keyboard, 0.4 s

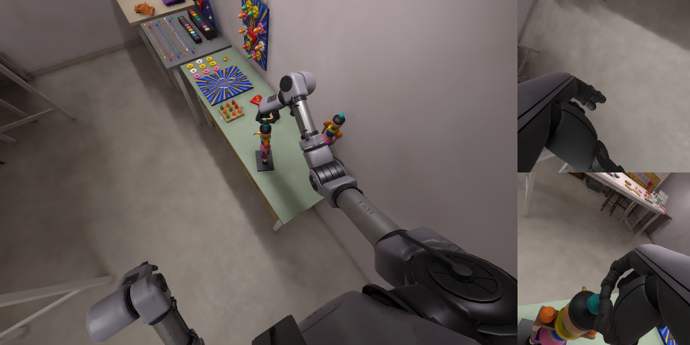R 34 598 503, -3 100 0, -99 -3 14, 0, tips 17 42 104, 21 52 105, 5 43 65, -12 41 58, -27 38 53. L -345 661 -110, -8 90 -43, 42 -36 -83, 96, tips 15 12 123, 26 -105 124, 5 -106 125, -16 -106 122, -40 -102 103. Base. Head -28 66. Camera 935, 0 91 41, 100 0 0

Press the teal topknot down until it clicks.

R> a1 r16 thumb -1 -7 3 index 0 6 3 middle 0 1 3 ring 0 0 3 little 0 1 1
